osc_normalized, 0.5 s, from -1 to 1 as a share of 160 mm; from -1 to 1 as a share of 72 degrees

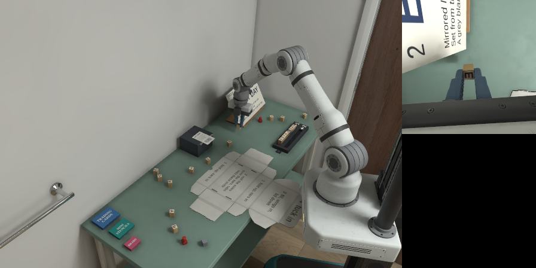R 470 -457 61, -1 0 -100, -96 27 1, 17. Base. Camera 365 1089 1123, 15 -79 -59, -98 -19 1

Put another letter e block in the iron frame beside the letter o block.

[-0.770, -0.152, 0.102, 0.002, -0.004, -0.053, 1.00, 0.000, 0.000, 0.000]
